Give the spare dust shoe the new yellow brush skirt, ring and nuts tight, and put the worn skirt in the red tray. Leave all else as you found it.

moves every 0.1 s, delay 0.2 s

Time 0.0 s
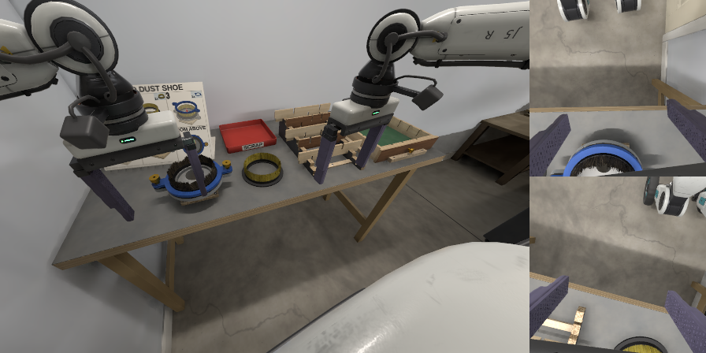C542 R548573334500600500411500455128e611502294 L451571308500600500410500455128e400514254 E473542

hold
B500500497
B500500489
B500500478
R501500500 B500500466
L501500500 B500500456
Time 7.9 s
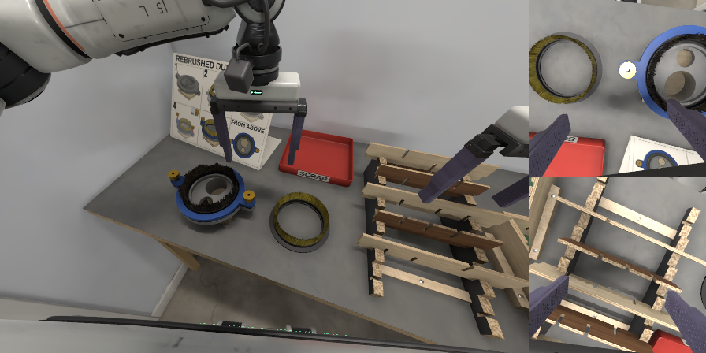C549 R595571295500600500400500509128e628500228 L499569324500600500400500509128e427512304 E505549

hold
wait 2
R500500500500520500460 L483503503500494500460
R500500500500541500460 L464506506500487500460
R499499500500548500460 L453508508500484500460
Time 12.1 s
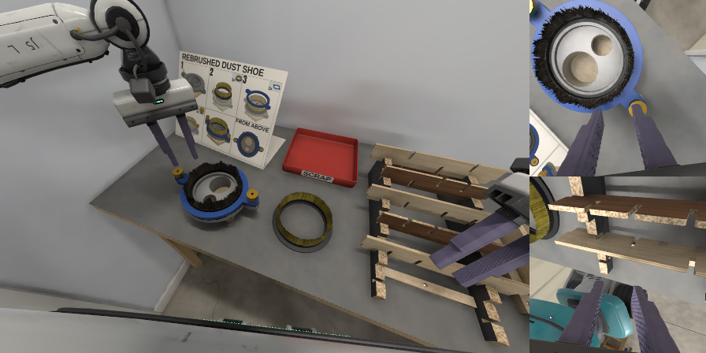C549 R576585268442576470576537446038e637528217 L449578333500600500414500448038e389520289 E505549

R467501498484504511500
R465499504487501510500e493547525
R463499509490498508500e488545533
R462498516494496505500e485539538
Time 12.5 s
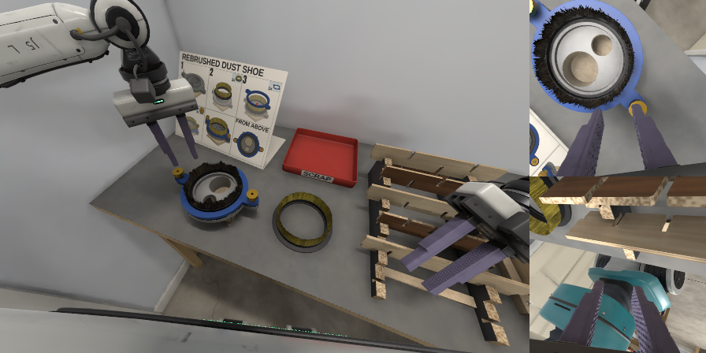C549 R559586268427554457565534432038e635550225 L449578332500600500414500448038e389520289 E505549

R462499522499495503500e482528543
R462498525503494501500e481518545
R462497526506494499500e479509547
R462497526507494497500e478501547
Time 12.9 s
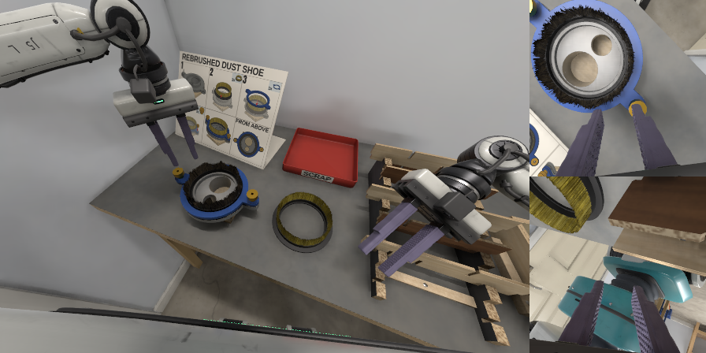C549 R542585278430551450570536438038e627563245 L449578332500600500414500448038e389520289 E505549

R462496525508494496500e477493546
R463495523509494494500e475487545
R464495520510493492500e474481543
R466495518511493491500e473476540
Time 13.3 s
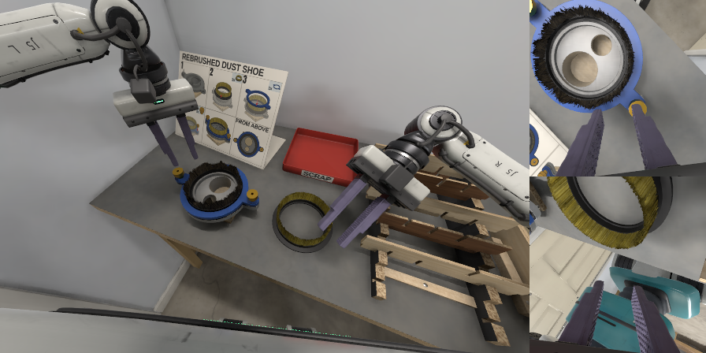C549 R528583287439560449578536449038e616561266 L449578332500600500414500448038e389520289 E505549

R469495517512494490500e472472536
R472496516512495489500e471468532
R474497516513495489500e472465527
R478498515513496489500e473464522
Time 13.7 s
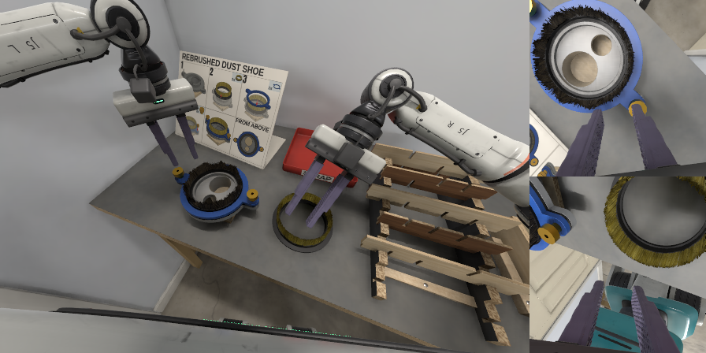C549 R512581296457579456589529465038e603549283 L449577333500600500414500448038e389520289 E505549

R481498515513497488500e473464518
R484497515513497488500e473465514
R487497515513497489500e475467510
R490498515512498490500e476469507
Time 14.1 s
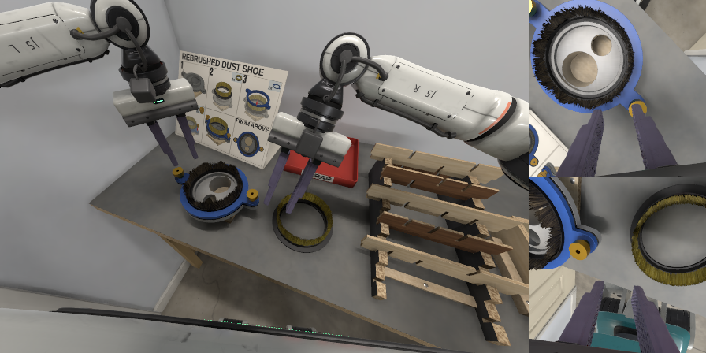C549 R504580302475593471595518475038e590533292 L449577332500600500414500448038e389520289 E505549

R492498514512499490500e478471504
R494497514511499491500e479473502
R495496513510499492500e483477500
R497496512509499493500e485480499
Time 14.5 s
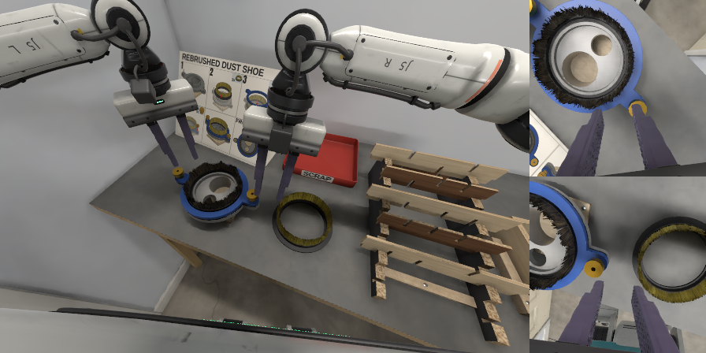C549 R501579308489598485598508480038e580520294 L449578332500600500414500448038e389520289 E505549

R498497510508500494500e487484499
R498497508506500495500e490486498
R499498506504500497500
R500498504503500498500
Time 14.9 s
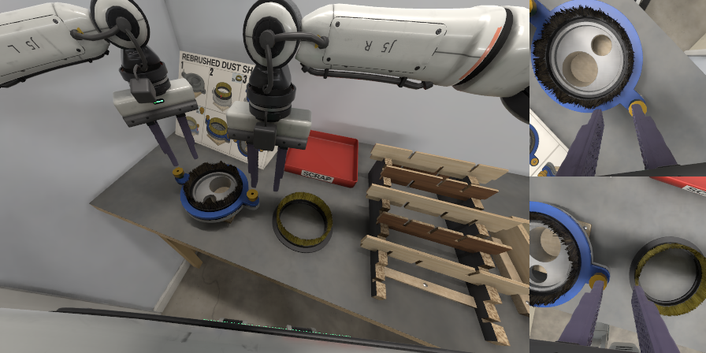C549 R500578312498600497598501481038e573512293 L449578333500600500414500448038e389520289 E505549

R500499502
hold
hold
R492503498 L491502498
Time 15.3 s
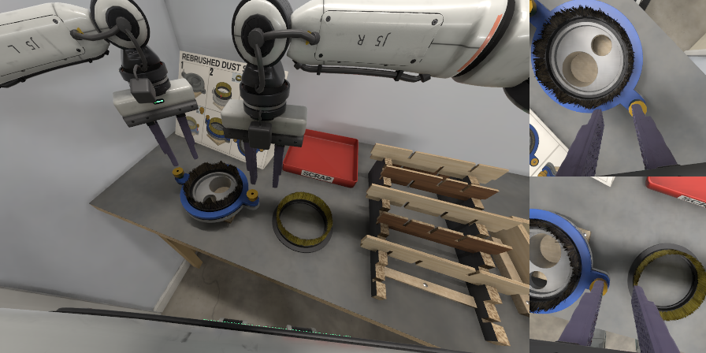C549 R500577314500600500598500481038e572511293 L449578332500600500414500448038e389520289 E505549

R484505496 L483505496
R481506496 L481506496
R484505497 L484505497
R491503498 L492503498
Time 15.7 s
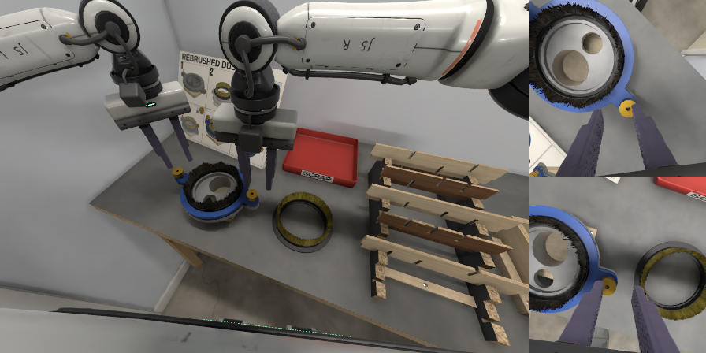C549 R495579312500600500598500481038e568512294 L444579331500600500415500448038e385522285 E505549

L498501499
hold
hold
R500510500500495500500 L500511500500496500500
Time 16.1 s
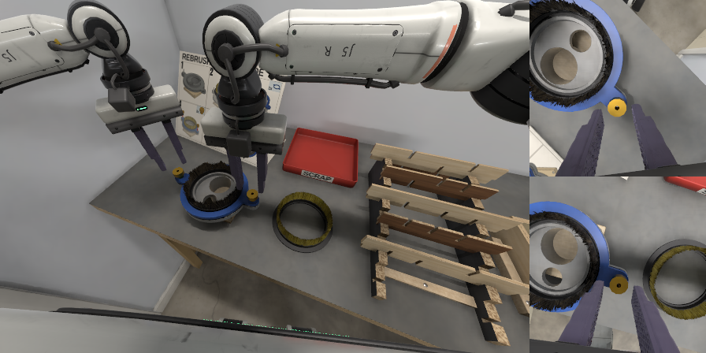C549 R492580312500600500598500481038e565512294 L441580331500600500414500448038e384522284 E505549

R501520500500491500500 L501520499500493500500
R501521500500494500500 L501521500500495500500
R501516500 L500515500
R500511499 L500510500
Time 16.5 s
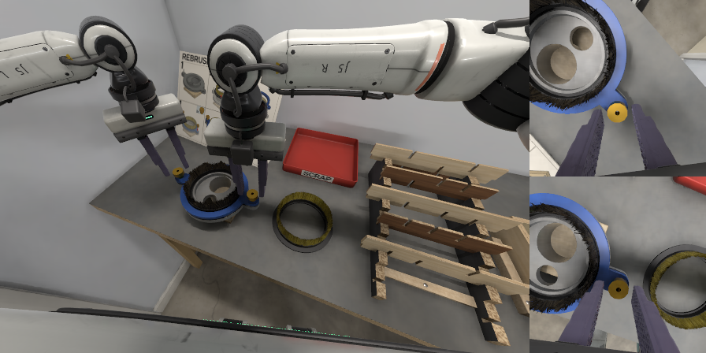C549 R492586312500600500599500489038e566515295 L442587331500600500418500443038e383525284 E505549

R500507500 L500507500
L500504500
R500501500
hold
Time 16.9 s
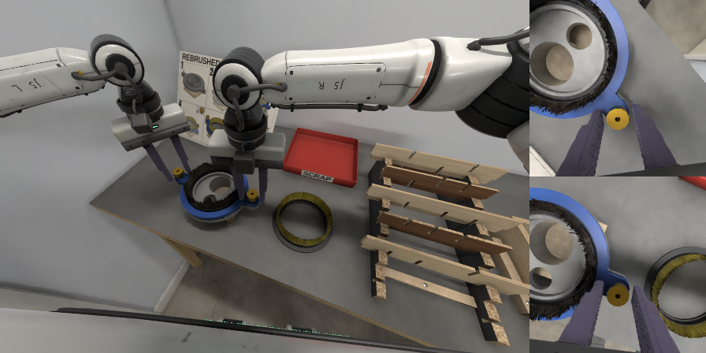C549 R492590312500600500599500489038e566517296 L442590331500600500418500442038e383526284 E505549

R500500500500499500462 L500500500500500500462
hold
hold
hold
hold
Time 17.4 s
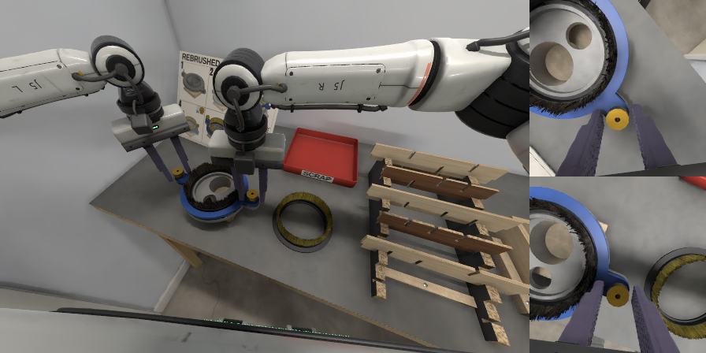C549 R492590312500600500599500490036e566517296 L442590331500600500418500442038e383526284 E505549

hold
hold
hold
hold
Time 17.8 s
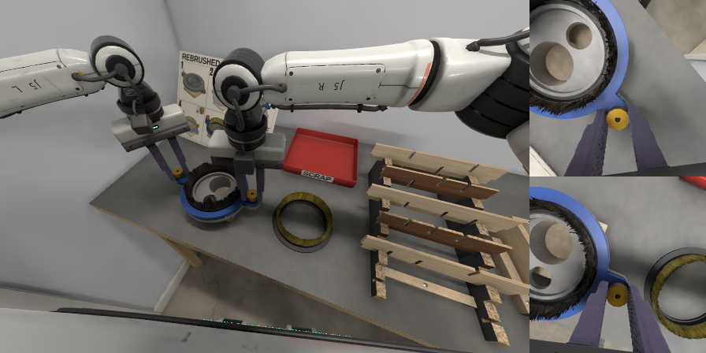C549 R492590312500600500599500490026e566517296 L442590331500600500418500442026e383526284 E505549

hold
R500500500500479500500 L500500500500479500500e500495499
R500500500500458500500 L500500500500457500500
R500500500500451500500 L500500500500450500500
R500500500500450500500 L500500500500450500500
R500500500500450500500 L500500500500450500500
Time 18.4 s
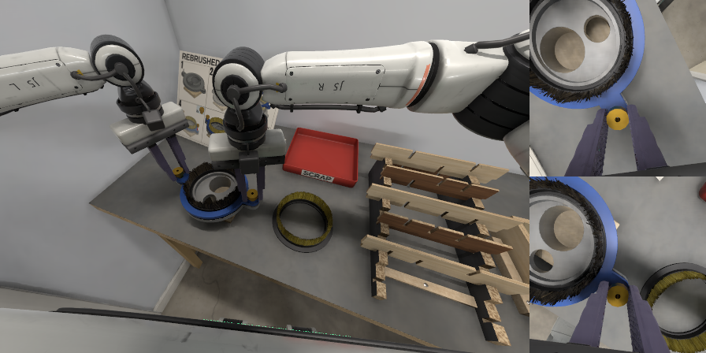C549 R492590312500600500592500539025e566519296 L442590331500600500457500410026e383525284 E505549

R500500500500450500500 L500500500500450500500e499497499
R500500500500449500500 L500500500500450500500
R500500500500449500500 L500500501500450500500
R500500500500450500500 L500500501500449500500
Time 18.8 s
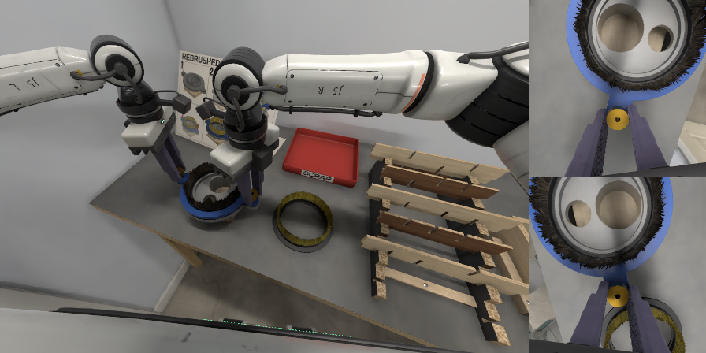C549 R492590312500600500547500588025e566522297 L442590330500600500522500403026e383524284 E505549

R500500500500450500500 L500500501500449500500e500496499
R500500500500450500500 L500500501500450500500
R500500500500450500500 L500500501500450500500
R500500500500450500500 L500500501500450500500
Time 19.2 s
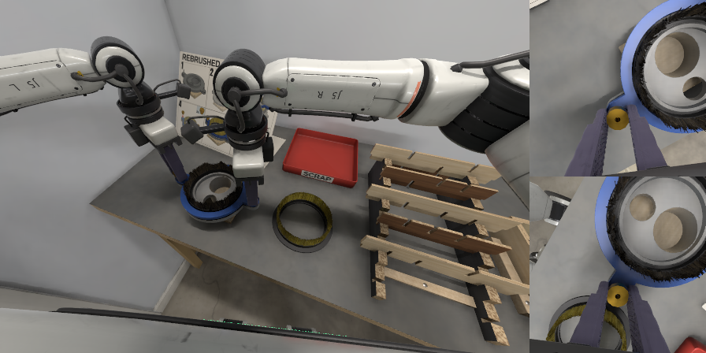C549 R492590312500600500464500593025e566524297 L442590330500600500589500454026e383523284 E505549

R500500500500450500500 L500500501500450500500
R500500500500450500500 L499500501500450500500e500495499
R500500500500450500500 L499500501500449500500
R500500500500450500500 L499500501500449500500
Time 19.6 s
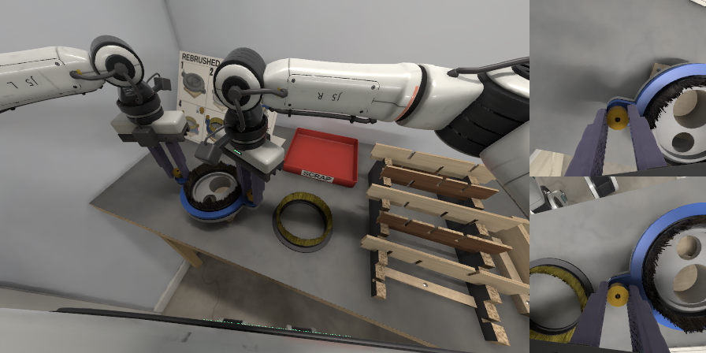C549 R492590312500600500414500550025e566526297 L442590330500600500598500519026e383522284 E505549

R500500500500449500500 L499500501500450500500
R500500500500449500500 L499500501500450501500
R500500500500450500500 L499500501500450501500e501496500
R500500500500450500500 L499500501500450501500
